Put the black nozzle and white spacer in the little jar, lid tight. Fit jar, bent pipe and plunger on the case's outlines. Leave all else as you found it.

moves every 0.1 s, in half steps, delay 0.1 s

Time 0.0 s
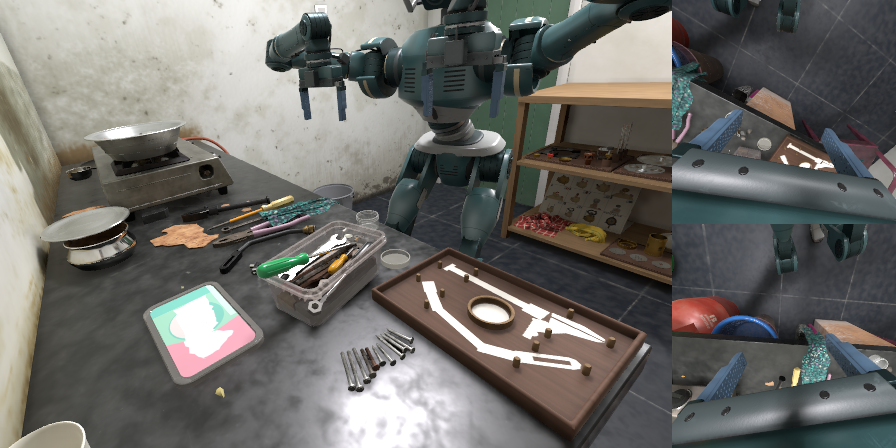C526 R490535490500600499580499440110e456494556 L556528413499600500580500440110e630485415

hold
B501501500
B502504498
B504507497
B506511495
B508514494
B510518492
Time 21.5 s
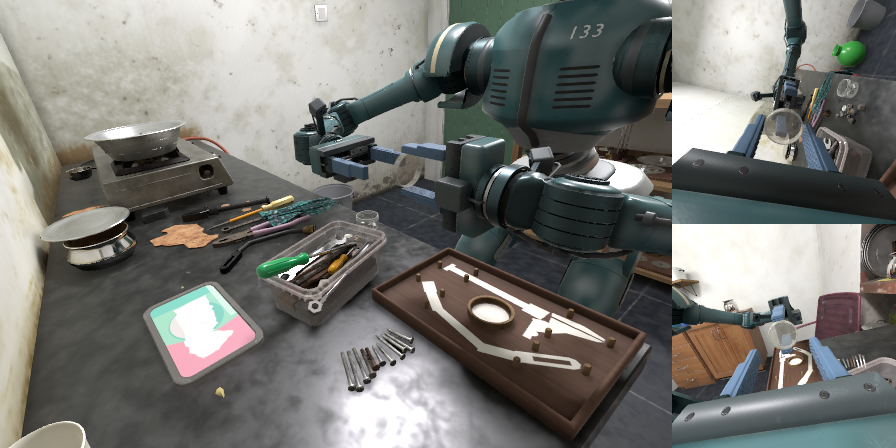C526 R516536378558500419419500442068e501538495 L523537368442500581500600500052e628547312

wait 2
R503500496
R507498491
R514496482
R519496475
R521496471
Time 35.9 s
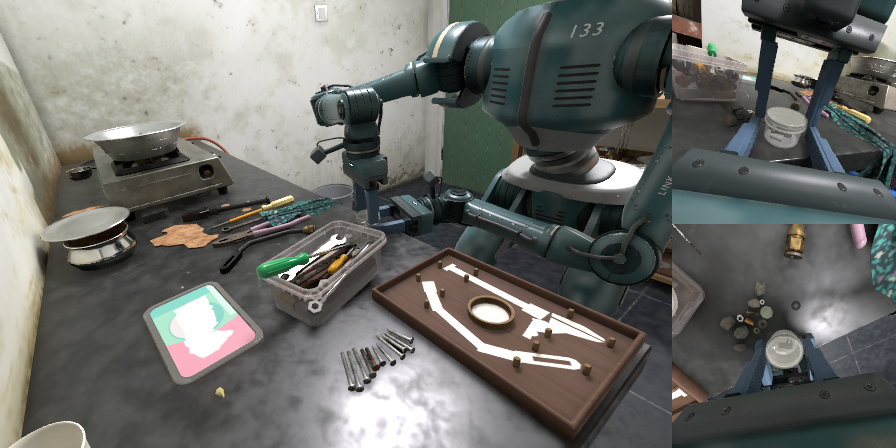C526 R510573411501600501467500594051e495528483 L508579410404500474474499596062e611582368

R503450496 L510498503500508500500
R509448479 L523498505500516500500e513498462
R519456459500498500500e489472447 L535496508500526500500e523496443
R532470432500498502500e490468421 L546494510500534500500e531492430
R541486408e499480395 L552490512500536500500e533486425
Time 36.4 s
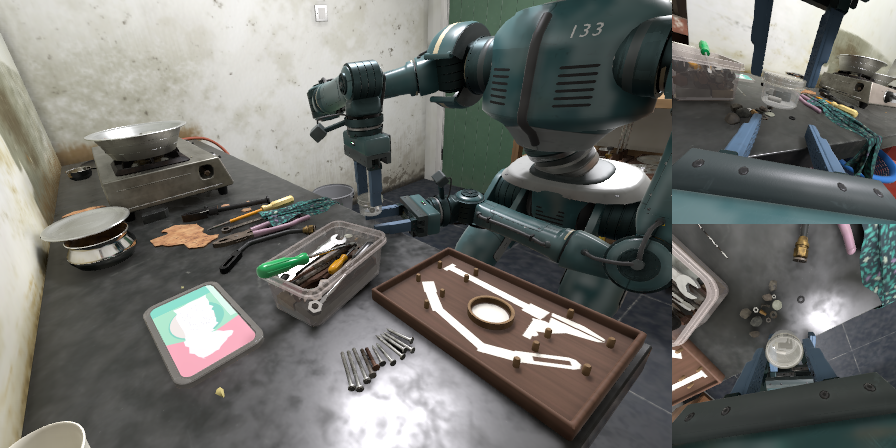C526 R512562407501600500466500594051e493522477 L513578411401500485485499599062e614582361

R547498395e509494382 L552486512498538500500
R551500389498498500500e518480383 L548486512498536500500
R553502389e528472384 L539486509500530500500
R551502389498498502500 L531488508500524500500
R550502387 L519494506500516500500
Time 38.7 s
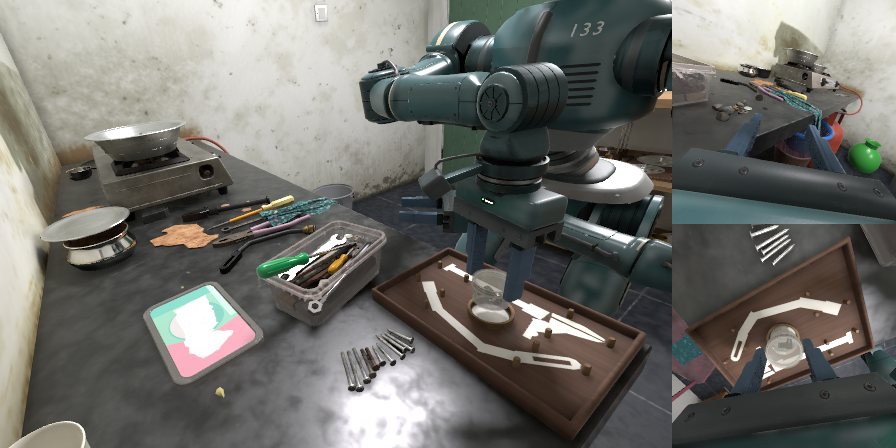C526 R544566338500600500463500593051e522516409 L528574415403500525525500597062e623574339

R502512498
R500510498502500500500
R500510500
R500512500
R500512500
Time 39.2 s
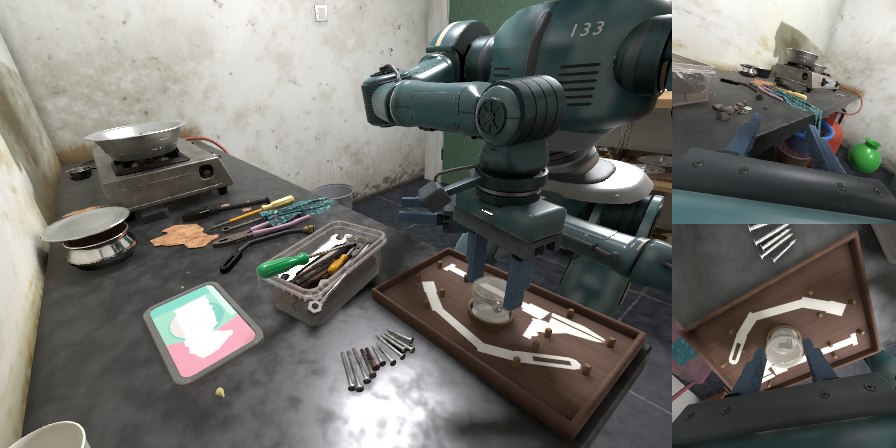C526 R544569338501600501463500593051e523517409 L528574415403500525525500597062e623574339

R500510500
R500510500
R500508500
hold
R500502500
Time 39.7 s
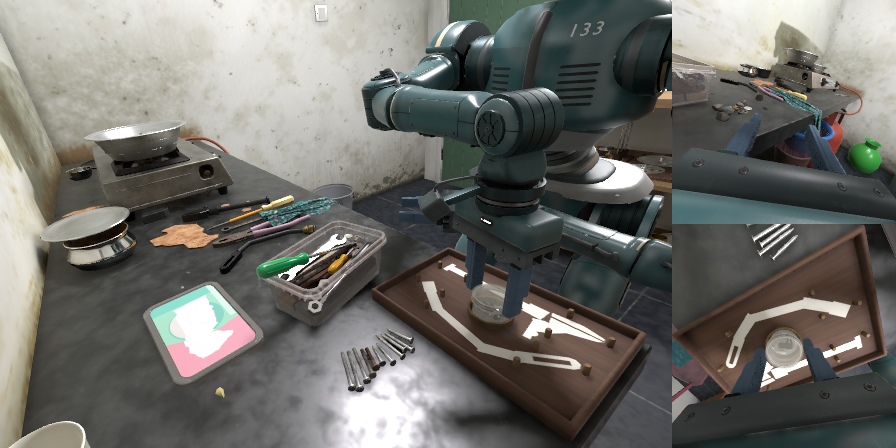C526 R544572338501600500463500593051e523519409 L528574415403500525525500597062e623574339

hold
hold
R500502500500500500511
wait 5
R500496500
R500486500
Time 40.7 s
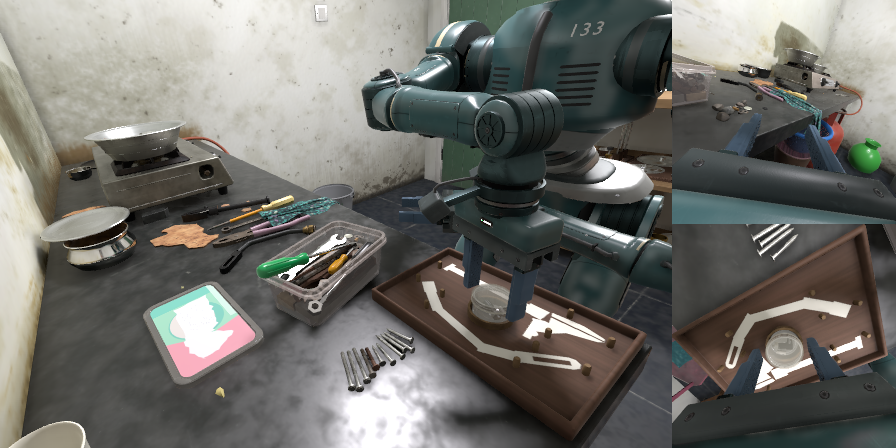C526 R544572338501600500463500593062e523519409 L528574415403500525525500597062e623574339

R496474502
R485460510
R473452524500500500462
R451452542500498498500
R431456559
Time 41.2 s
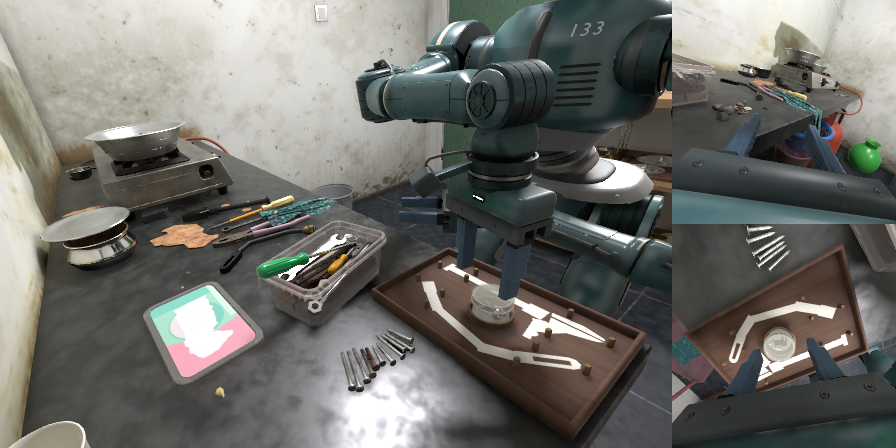C526 R541564340501600500463500593057e520515411 L528574415403500525525500597062e623574339

R418462571502496500500
R411470576
R407478580502496500500
R404488583
R402494585500496500500
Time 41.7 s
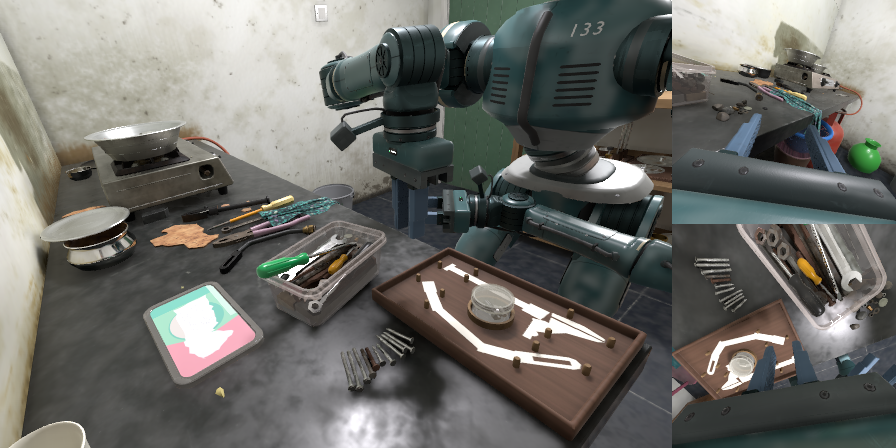C526 R519554359501600500460500592024e503511431 L528574415403500525525500597062e623574339

R402498585500496500500
R404502585500496500500
R406508582502496500500
R409516578502496500500
R413526575
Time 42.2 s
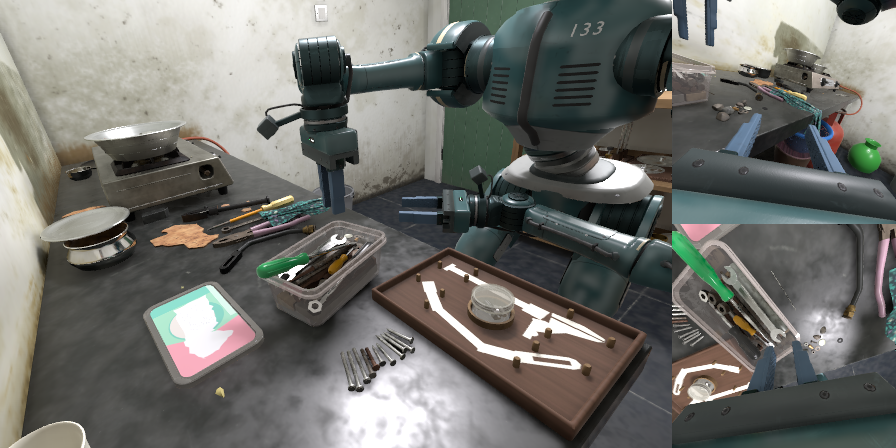C526 R493554382501600500457501590024e493512456 L528574415403500525525500597062e623574339

R414538573500498500500
R418544571500496500500
R425544564
R435538557
R453528540
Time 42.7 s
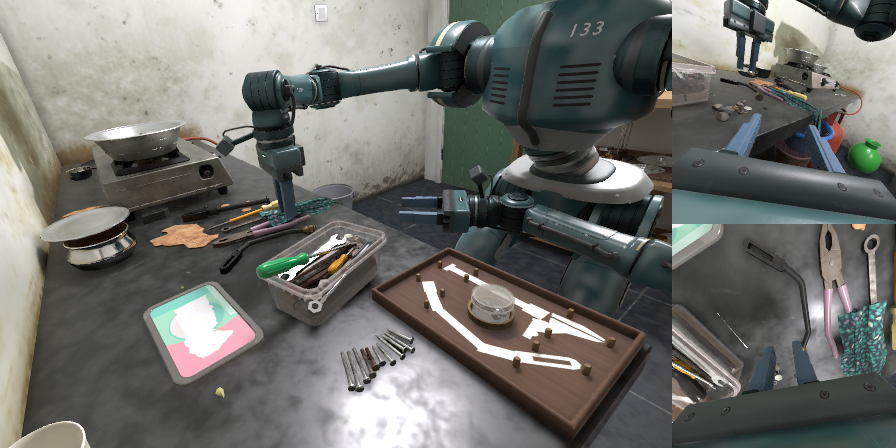C526 R470564402501600500454501589024e492516472 L528574415403500525525500597062e623574339

R472516522
R489506509
hold
hold
hold
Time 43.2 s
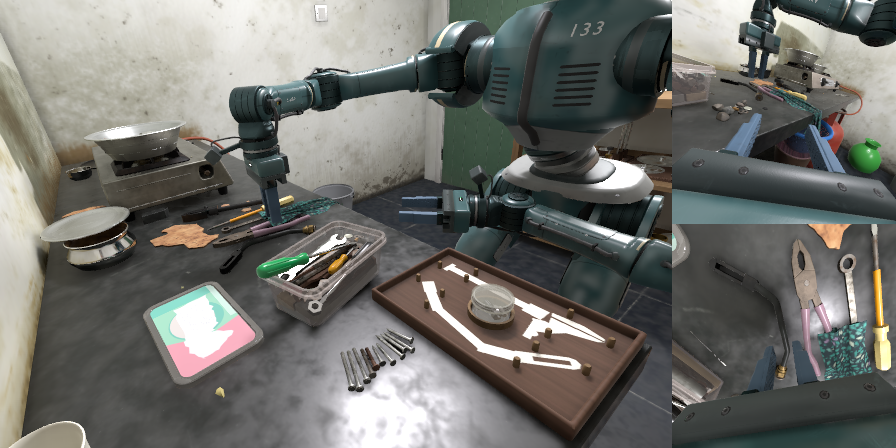C526 R463568408501600500454500589024e492517476 L528574415403500525525500597062e623574339

hold
R500506500
R500516500
R500528502500502502500
R500536500
R500540502
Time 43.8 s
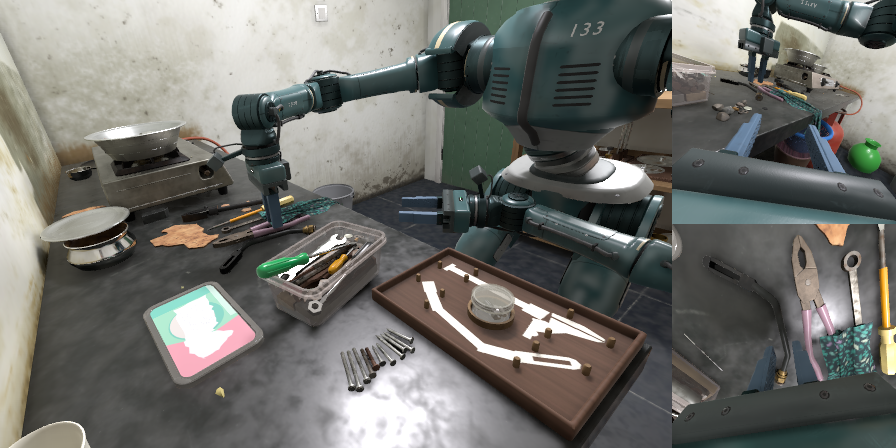C526 R463572408500600500455500589024e492518476 L528574415403500525525500597062e623574339

R500538500
R500530500
R500518500
R500508500
hold
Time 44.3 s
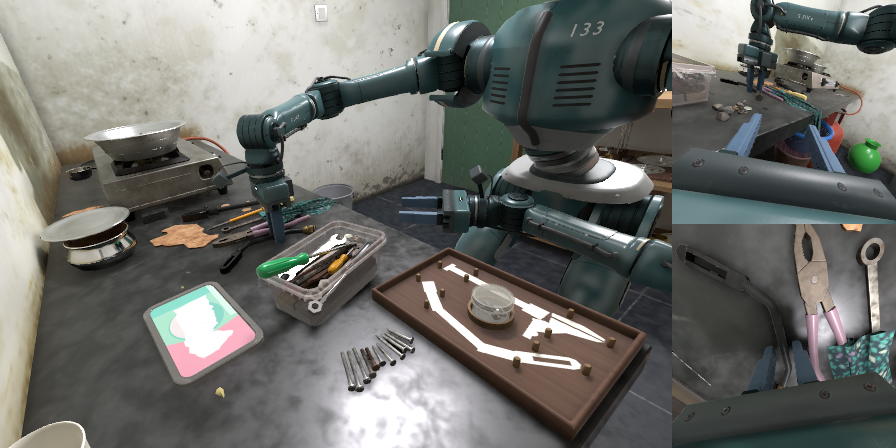C526 R463580408500600500455500589024e493522476 L528574415403500525525500597062e623574339

hold
R500500500500500500476
hold
hold
hold
hold
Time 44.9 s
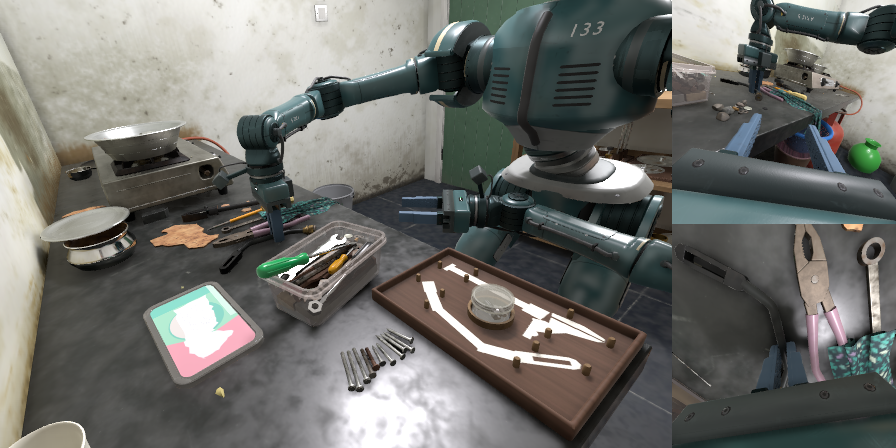C526 R463580408500600500455500589010e493522476 L528574415403500525525500597062e623574339

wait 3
R500490500
R502476498
R511454489500496500500
R523438475500490500500
R541430457500478500500
